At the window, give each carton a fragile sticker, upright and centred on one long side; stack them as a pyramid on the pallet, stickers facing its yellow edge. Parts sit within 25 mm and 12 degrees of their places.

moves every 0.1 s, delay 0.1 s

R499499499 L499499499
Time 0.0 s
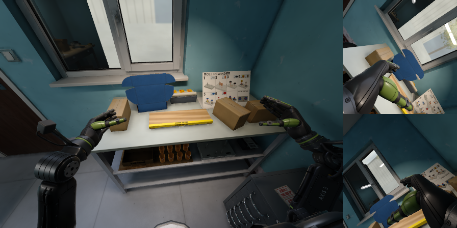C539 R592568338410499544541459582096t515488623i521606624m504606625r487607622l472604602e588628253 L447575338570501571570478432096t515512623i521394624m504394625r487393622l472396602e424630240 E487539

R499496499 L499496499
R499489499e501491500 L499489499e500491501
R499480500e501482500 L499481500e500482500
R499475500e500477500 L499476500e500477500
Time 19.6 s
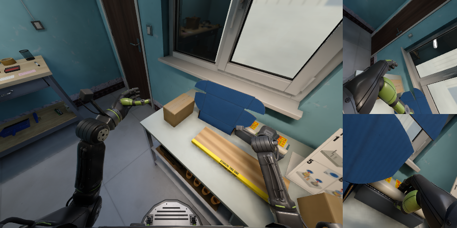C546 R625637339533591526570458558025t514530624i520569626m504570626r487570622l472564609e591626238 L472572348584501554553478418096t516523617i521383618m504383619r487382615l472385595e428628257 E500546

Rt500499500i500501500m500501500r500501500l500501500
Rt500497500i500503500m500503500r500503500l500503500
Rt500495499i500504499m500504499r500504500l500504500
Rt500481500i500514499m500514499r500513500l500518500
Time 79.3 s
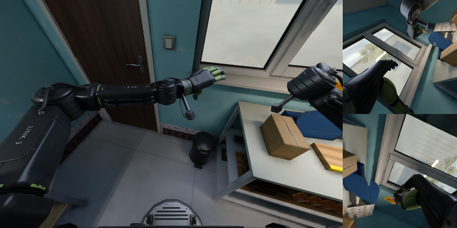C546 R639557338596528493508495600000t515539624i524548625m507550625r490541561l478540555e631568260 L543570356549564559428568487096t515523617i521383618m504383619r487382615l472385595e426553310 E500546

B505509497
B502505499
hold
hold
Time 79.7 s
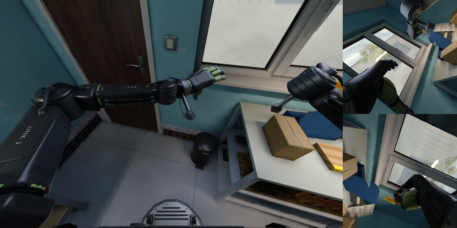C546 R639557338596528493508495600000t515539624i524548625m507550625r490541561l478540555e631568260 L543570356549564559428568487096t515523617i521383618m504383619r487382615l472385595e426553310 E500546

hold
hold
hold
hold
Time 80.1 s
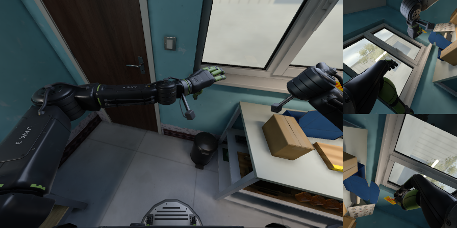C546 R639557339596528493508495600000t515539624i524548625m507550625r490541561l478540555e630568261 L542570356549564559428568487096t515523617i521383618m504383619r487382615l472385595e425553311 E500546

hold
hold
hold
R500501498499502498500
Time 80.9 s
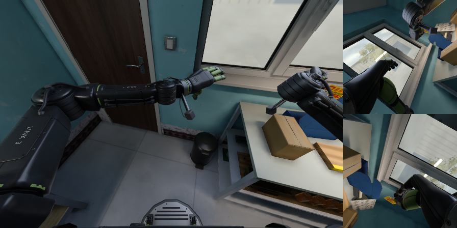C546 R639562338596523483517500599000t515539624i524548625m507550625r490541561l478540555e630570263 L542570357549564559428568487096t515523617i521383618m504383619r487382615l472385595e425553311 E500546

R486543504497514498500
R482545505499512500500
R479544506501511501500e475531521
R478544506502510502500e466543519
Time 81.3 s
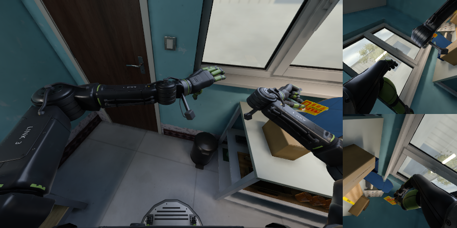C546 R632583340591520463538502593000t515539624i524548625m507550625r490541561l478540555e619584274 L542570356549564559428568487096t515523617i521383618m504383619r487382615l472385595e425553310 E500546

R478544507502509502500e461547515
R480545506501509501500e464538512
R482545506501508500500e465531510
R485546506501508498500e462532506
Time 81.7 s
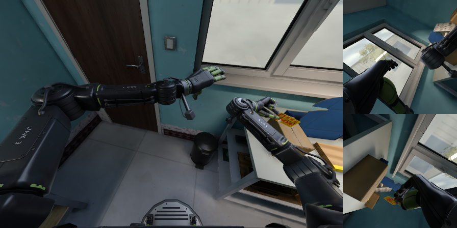C546 R625601342585523452549501587000t515539624i524548625m507550625r490541560l478540555e608597278 L542570356549564559428568487096t515523617i521383618m504383619r487382615l472385595e426553310 E500546

R488548505500507497500e458532504
R492549504499507495500e457529502
R496550503498506493500e460521504
R501550501496505491500
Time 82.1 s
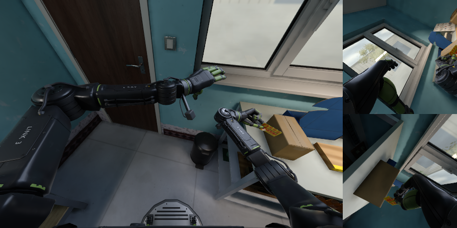C546 R621625344580516442559499581000t515539624i524548625m507550625r490541560l478540555e587612280 L543570356549564559428568487096t515523617i521383618m504383619r487382615l472385595e426553310 E500546

R505547501495504490500
R506535500496503491500 L499499499
R505522499497501494500
R503510498499500497500
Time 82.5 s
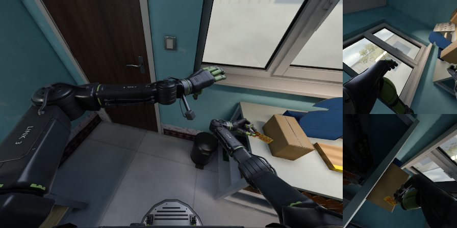C546 R623640345578502437563496578000t515539624i524548625m507550625r490541560l478540555e577612285 L543570356549564559428568487096t515523617i521383618m504383619r487382615l472385595e426553310 E500546

hold
hold
hold
R500499499498499501500
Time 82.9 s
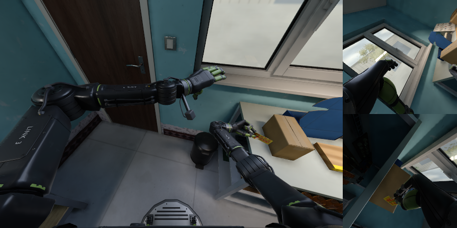C546 R623641345578501438562496578000t515539624i524549625m507550625r490541560l478540555e577612286 L543570356549564559428568487096t515523617i521383618m504383619r487382615l472385595e426553310 E500546

R501500500495498502500
R509500501494497503500
R519500504494496503500
R523500507496494502500
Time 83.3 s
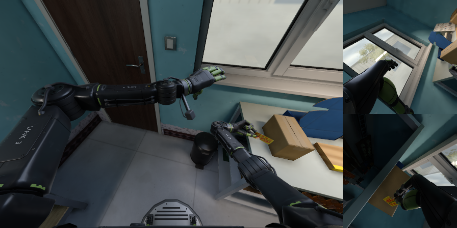C546 R626642346580499440560503580000t515539624i524549625m507550625r490541560l478540555e578612285 L543570356549564559428568487096t515523617i521383618m504383619r487382615l472385595e426553310 E500546

R522500509499492501500
R519500508500490501500
R517500506500487501500
R515499502501484501500
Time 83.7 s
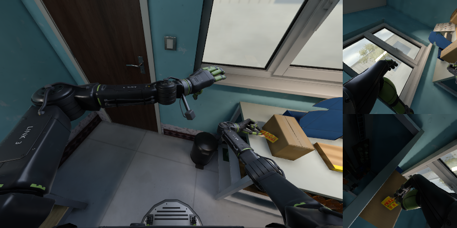C546 R637643350588500453547506588000t515539624i524549625m507550625r490541560l478540555e586612281 L542570356549564559428568487096t515523617i521383618m504383619r487382615l472385595e426553310 E500546

R515499499501483501500
R513499497500484501500
R511499496500485501500
R507498496501489500500
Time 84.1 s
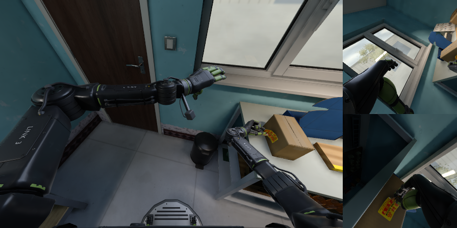C546 R643643351597501476524507597000t515539624i524549625m507550625r490541560l478540555e598613269 L542570356549564559428568487096t515523617i521383618m504383619r487382615l472385595e426553311 E500546

R504498496501493500500
R501498498500496500500
hold
hold
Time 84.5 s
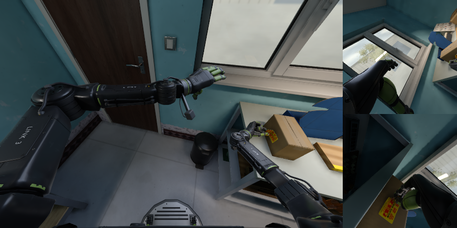C546 R644643351599501483517506598000t515539624i524549625m507550625r490541560l478540555e602613265 L542570356549564559428568487096t515523617i521383618m504383619r487382615l472385595e425553310 E500546

hold
hold
R500498499
hold
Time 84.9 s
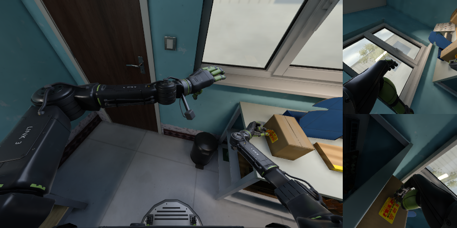C546 R644643351598501483517506598000t515539624i524549625m507550625r490541560l478540555e602613265 L542570356549564559428568487096t515523617i521383618m504383619r487382615l472385595e425553310 E500546

hold
hold
R499498493500496500500t501503500m500499500
R499498488500493500500t499500500m500499500
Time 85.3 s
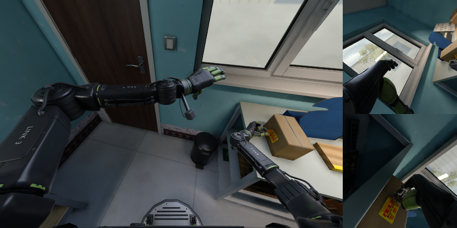C546 R644642350599501485515506599000t515539624i524549625m507550625r490541560l478540555e603613263 L542570356549564559428568487096t515523617i521383618m504383619r487382615l472385595e426553310 E500546

R500498488501491501500t500498500i500502501m500502500
R501497490501491501500t500496500i500504501m500505500
R501498491500491500500t500490499i501513500m500513500r500500501l500500501
R501498492500492500500t500482500i499525498m501524500r500500502l501499502
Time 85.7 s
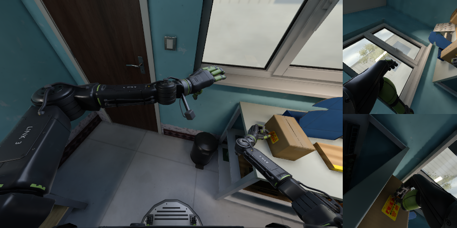C546 R645642347600502497503506600002t515536625i524553626m507553625r490541561l478540555e609611256 L542570356549564559428568487096t515523617i521383618m504383619r487382615l472385595e425553311 E500546

R501498494t500487500i499526496m500525499r500499504l501499503
R501499495i498521496m499520499l501499503
R501500496i498512497m498511499r500500502
R502500497i499501500m499505500r500500502
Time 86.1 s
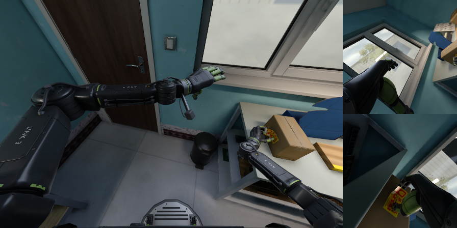C546 R646642345600502502498506600046t515521624i523583622m505581623r490540565l479539559e613608252 L542570357549564559428568487096t515523617i521383618m504383619r487382615l472385595e426553311 E500546

R502499499i501492503m500501501
R502498500t500506499i501498503m501502501
Rt501507499i501500502m501499501r500501498l500500498
R499498500i500501501r500500497
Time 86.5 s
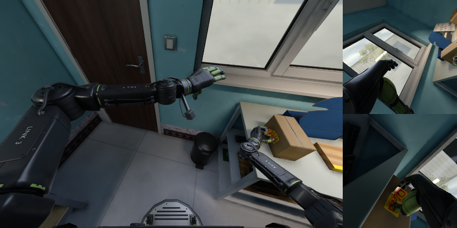C546 R647642345600502502498506600043t515524624i523580625m506583624r490540566l479539559e613608251 L542570357549564559428568487096t515523617i521383618m504383619r487382615l472385595e425553311 E500546

Rr500500497l501500497
Rt500501500m500499500r500500497l501501498
Rm500499500r500501498
Rt500501500r500501498l500501499
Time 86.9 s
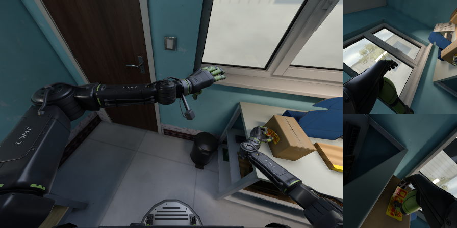C546 R647642345600502502498506600038t516528624i523580626m506582625r490540562l479540556e613608252 L542570357549564559428568487096t515523617i521383618m504383619r487382615l472385595e425553311 E500546

Ri500499500m500499500
hold
R501498499t500501500m500499500
R503498498
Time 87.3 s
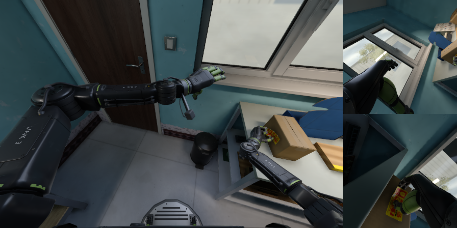C546 R647642345600502502498506600036t516528624i523579626m506581625r490541561l479540555e613608252 L542570357549564559428568487096t515523617i521383618m504383619r487382615l472385595e425553311 E500546

R504498498m500499500
R503499498t500501500i500499500
R503498498m500499500
R503498498
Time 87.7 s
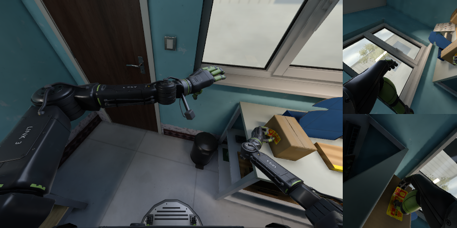C546 R648642345600502502498506600034t516530623i523578626m506580625r490541561l479540555e614608251 L542570357549564559428568487096t515523617i521383618m504383619r487382615l472385595e426553311 E500546

R502498498m500499500
Ri500499500
Rt500501500m500499500
hold
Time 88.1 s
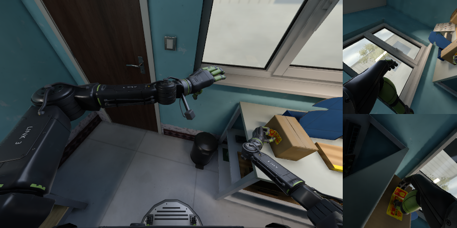C546 R649642345600502502498506600033t516530623i523578626m506579625r490541561l479540555e614608251 L542570357549564559428568487096t515523617i521383618m504383619r487382615l472385595e425553311 E500546

Rt499493501i500498500m500498501r500500502l500499502
R500498501500499503500t499476501i500510500m500508501
R500497502500499507500t499476500i501512499m500508500r500500502
R501496503501500510500t500478499i501513499r500500502l500500502
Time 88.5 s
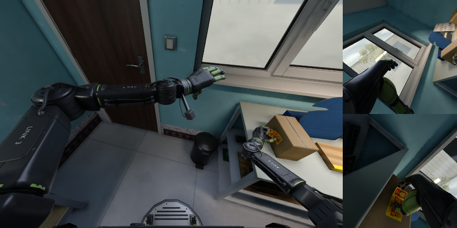C546 R649642345600505503497506600049t515518625i523582626m506582626r490541563l478539557e614607251 L542570357549564559428568487096t515523617i521383618m504383619r487382615l472385595e426553311 E500546

R500496503501500511500t500491500i500503500r500500502
R501496503501500511500t500495500i500498500r500500502
R501495503501500511500t500499500l501500501
R501496504501500508500t500501500i500498500r500499501
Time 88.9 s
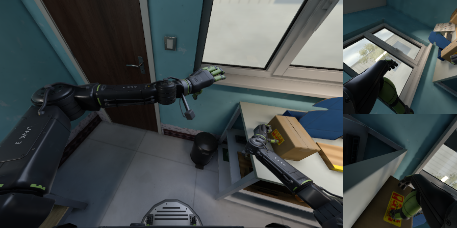C546 R650642347597524503496504600068t515503624i524587625m506586625r490541565l478539559e617604250 L542570357549564559428568487096t515523617i521383618m504383619r487382615l472385595e425553311 E500546

R501497504t500502500
R500499504500500501500t500503500
R500499504
Rt500502500
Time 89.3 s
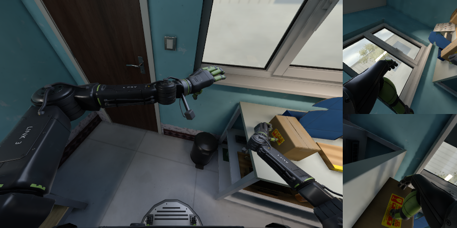C546 R650642349596527503496503600066t515505624i524586625m506586625r490540566l479539559e617604251 L542570357549564559428568487096t515523617i521383618m504383619r487382615l472385595e425553311 E500546

hold
R499498499
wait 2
R498498503
R495498509
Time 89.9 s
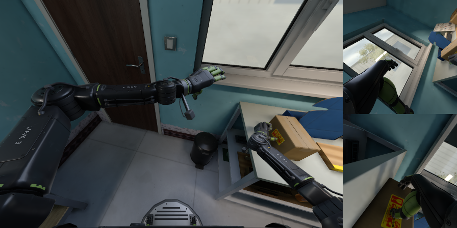C546 R650642349596527503496504600065t515507624i524586625m506586625r490540566l479539559e616604252 L542570357549564559428568487096t515523617i521383618m504383619r487382615l472385595e425553311 E500546

R484497513e492504514
R470495512
R470481508500501505500
R483461503500502512500
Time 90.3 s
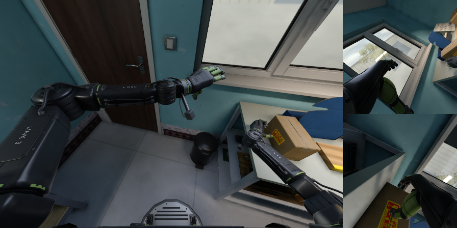C546 R644641354596527503496504600065t515507624i524586625m506586625r490540566l479539559e613606257 L542570357549564559428568487096t515523617i521383618m504383619r487382615l472385595e425553310 E500546

R497446500501503516500
R503441499501504518500
R505442498500504518500
R505440499501504518500
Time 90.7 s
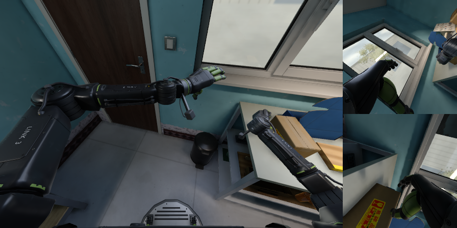C546 R640619355587550499500502600065t515507624i524586625m506586625r490540566l479539559e619598259 L542570356549564559428568487096t515523617i521383618m504383619r487382615l472385595e425553311 E500546

R504442499501504518500
R505441499501504518500e506476518
R506441498500503518500
R506442498500503518500
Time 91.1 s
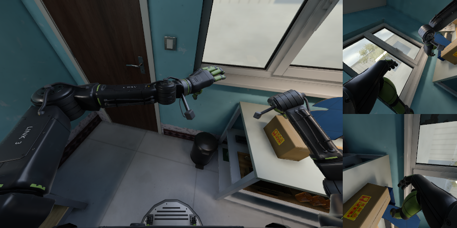C546 R642599354572569495505502600065t515507624i524586625m506586625r490540566l479539559e621590264 L542570357549564559428568487096t515523617i521383618m504383619r487382615l472385595e425553310 E500546

R505442498501504518500
R505442499501504518500
R505442499501504517500
R505443498501504516500
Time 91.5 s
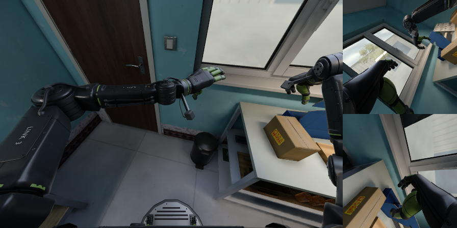C546 R644573354548588493510503599065t515507624i524586625m506586625r490540566l479539559e620575279 L542570356549564559428568487096t515523617i521383618m504383619r487382615l472385595e425553310 E500546

R504451498501503514500
R502464498500502510500
R501479498500501506500
R500490498
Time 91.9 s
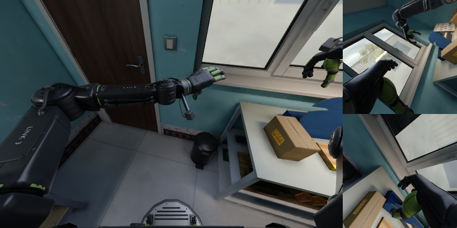C546 R645557353531595491513505599065t515507624i524586625m506586625r490540566l479539559e617564285 L542570356549564559428568487096t515523617i521383618m504383619r487382615l472385595e425553310 E500546

R499497499
hold
hold
hold
hold
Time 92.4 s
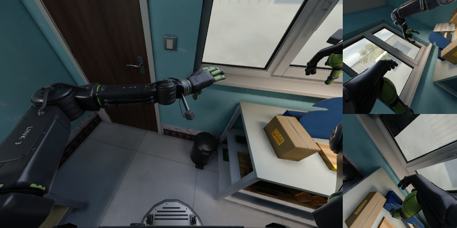C546 R645555353528595491513505599065t515507624i524586625m506586625r490540566l479539559e617562286 L542570356549564559428568487096t515523617i521383618m504383619r487382615l472385595e425553310 E500546

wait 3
B499498501
B497494502
B496490503
B494486504
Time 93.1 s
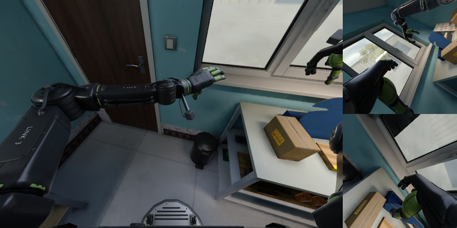C546 R646555353529595491513505599065t515507624i524586625m506586625r490540566l479539559e618562285 L542570356549564559428568487096t515523617i521383618m504383619r487382615l472385595e427553310 E500546

B492483506
B490479507
B489475508
R498499499 B488472510
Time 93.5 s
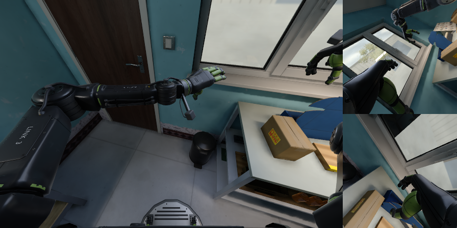C546 R646555353529595491513505599065t515507624i524586625m506586625r490540566l479539559e617562286 L543570356549564559428568487096t515523617i521383618m504383619r487382615l472385595e426553310 E500546

B486469511
B485465512
B483462512
B482459513
